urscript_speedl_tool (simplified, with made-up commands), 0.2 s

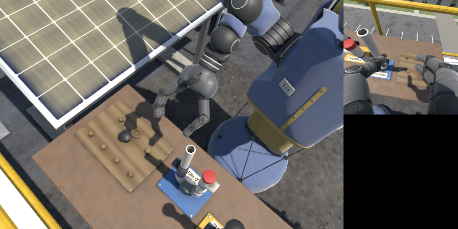R 62 669 348, -46 66 -60, -80 -1 60, 78, tips 0 -51 176, 15 49 178, -15 49 178. Base. Camera 939, 7 87 48, 100 -8 0

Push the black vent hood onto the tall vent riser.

speedl(in_tool([-0.127, 0.163, 0.084, -0.03, -0.27, 0.06]), a=5)
rq_move(124)
set_thumb([0.000, 0.000, 0.000])
set_index([0.000, 0.000, 0.000])
set_middle([0.000, 0.000, 0.000])
set_base([0.000, 0.000, 0.00])
